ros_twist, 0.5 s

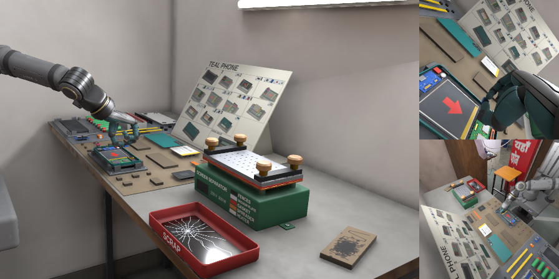R 465 10 49, 11 0 -99, 99 -4 11, 2, tips 15 27 90, 15 48 92, 5 37 58. Base. Camera 98 -946 353, 53 80 -26, 84 -54 4

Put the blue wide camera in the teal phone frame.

twist: {linear: {x: 0.007, y: -0.041, z: -0.033}, angular: {x: 0.00, y: -0.04, z: 0.01}}
gripper: {position: 0.000}
thumb: {thumb_x: 0.000, thumb_y: 0.000, thumb_z: 0.000}
index: {index_x: 0.000, index_y: 0.000, index_z: 0.000}
middle: {middle_x: 0.000, middle_y: 0.000, middle_z: 0.000}
cmd_vel: {linear: {x: 0.000, y: 0.000}, angular: {z: 0.000}}
